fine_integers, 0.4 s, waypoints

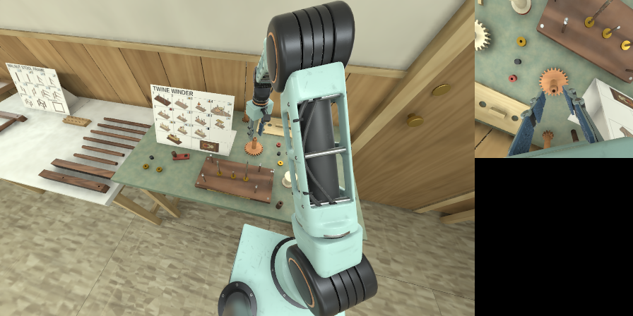R 534 216 122, 0 0 -100, -72 70 0, 45. Base. Camera -11 154 690, 55 16 -82, 27 -96 0
53356,21563,12160,-12253,28899,53,4456,0,0,0

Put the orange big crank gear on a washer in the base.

53321,21538,10014,-15944,27049,-44,4457,0,0,0
